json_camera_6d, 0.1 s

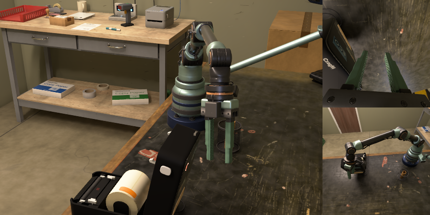R 139 117 935, 1 99 12, 79 7 -61, 39. Camera 725, 0 -91 -42
{"arm": {"position": [0.139, 0.117, 0.935], "rotation": [0.615, -0.104, 0.782, 0.789, 0.067, -0.611], "gripper": 0.039}}

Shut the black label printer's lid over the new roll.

{"arm": {"position": [0.132, 0.113, 0.936], "rotation": [0.625, -0.101, 0.774, 0.781, 0.071, -0.621], "gripper": 0.000}}
